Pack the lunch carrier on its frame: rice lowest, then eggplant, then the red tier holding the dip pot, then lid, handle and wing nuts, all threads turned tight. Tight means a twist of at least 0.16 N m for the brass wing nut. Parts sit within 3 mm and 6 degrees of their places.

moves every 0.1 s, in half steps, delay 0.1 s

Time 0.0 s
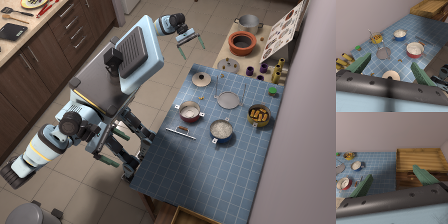C555 R442735365576560475478488403110e340741350 L519783540542553426410534473110e439802602

hold
L510502491503498503500
L529502478505498509500
L542504468507496514500
L545504467507496514500
L532502477504496511500
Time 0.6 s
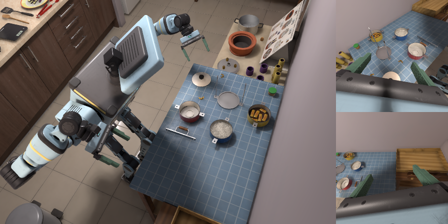C555 R442735365576560475478488403110e340741350 L525783534539559429408528473110e447796605

L513500490503498503500
hold
L499500502500500500500
L500500500
B500498498
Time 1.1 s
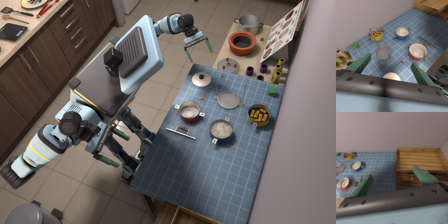C555 R442735365576560475478488403110e340741350 L528784532538561431408526472110e453791606

B500493494
B499487489
B498481483
B497475478
B497471474
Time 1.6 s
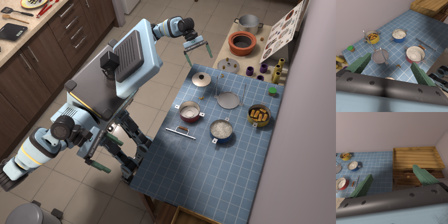C555 R434735359575560472473488404110e333741348 L526784521535561429406526476110e454791600

B497469472
B497467471
B497467470
B497467471
B497470473
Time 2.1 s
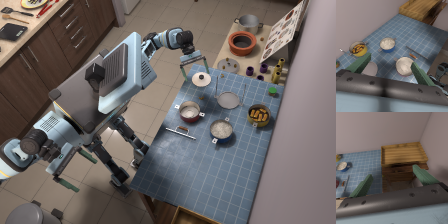C555 R411735343572560465464488407110e308741342 L520784496528561426404526486110e456791579

B497474476
B498478480
B499483485
B499490491
hold
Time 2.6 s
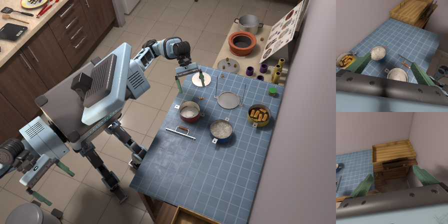C555 R390735330568560458456488411110e288741339 L512783473521561424404526494110e455791563

hold
hold
hold
hold
hold
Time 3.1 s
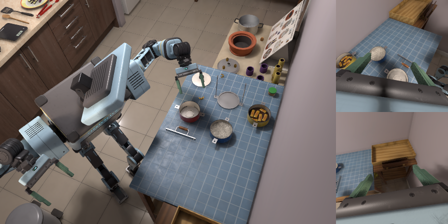C555 R390735331568560458456488411110e287741339 L512784473521561424404526494110e455791562

hold
hold
hold
L507508494498500504460
L515520487499498508460
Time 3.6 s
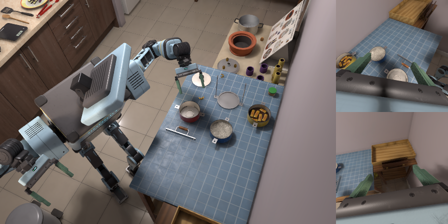C555 R390735331568560458456488411110e287741339 L512784473521561424404526494110e455791562

L527540473499498513460
L539556460499498517460
L544566449503496519460
L544572440507496518460
L543576438512498518500
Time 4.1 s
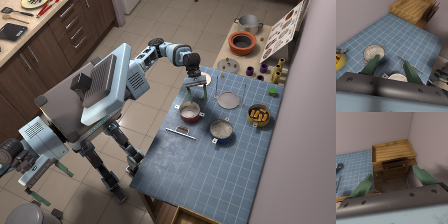C555 R390735331568560458456488411110e287741339 L521797462513564425401511492059e464787560

L540578439517496516500
L538580443521496511500
L537580451525496509500
L530570461522496505500
L523560473517496501500
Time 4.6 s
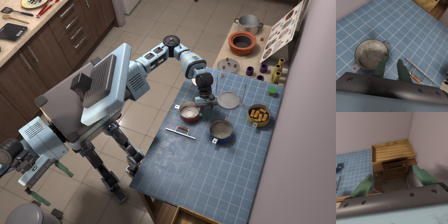C555 R390735331568560458456488411110e287741339 L532819447506578438400500490030e486774548

L513540486
L503522493503498499500
L501508498
hold
L500500500
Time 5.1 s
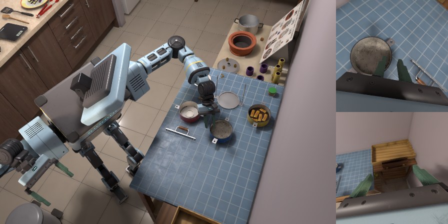C555 R390735331568560458456488411110e287741339 L534827444507582443401500488030e492770542

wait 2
L501504498
L502508496
L501516494
L501520494
L501522492
L501524492
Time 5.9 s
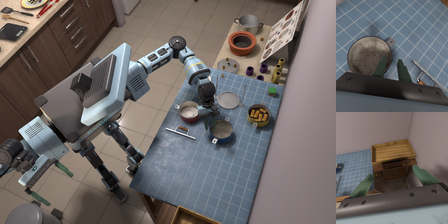C555 R390735331568560458456488411110e287741339 L534830442507582443401500488030e494770540

L501520494
L500516496
L501512498499500502500
L501508498
hold
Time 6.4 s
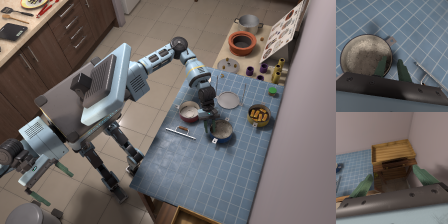C555 R390735331568560458456488411110e287741339 L534835441507582443401500488030e496769538

hold
L500500500500500500470
hold
hold
hold
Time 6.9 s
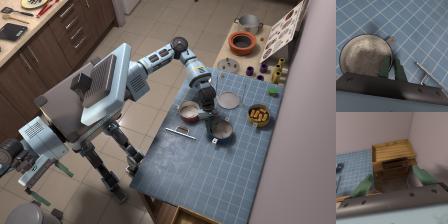C555 R390735331568560458456488411110e287741339 L534836441507582442401500488007e496769538

hold
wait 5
L500494500
L500486500
L501470498
L501454498
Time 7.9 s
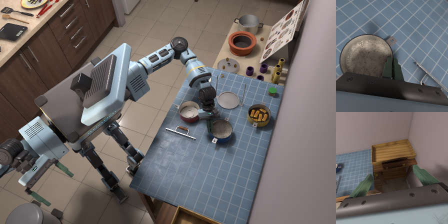C555 R390735331568560458456488411110e287741339 L534835441506582443401499488004e496769538

L500442500
L502438501
L502452501
L500468500
L500484500
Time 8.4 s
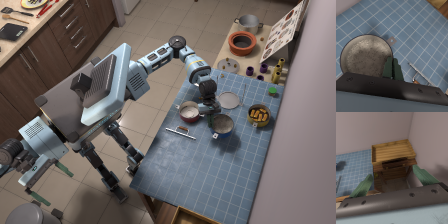C555 R390735331568560458456488411110e287741339 L534822441506582443401499488004e494769540

hold
L500498500
L500498500499500497500
hold
L500496500
R497488501e494486508 L500486500e500490500
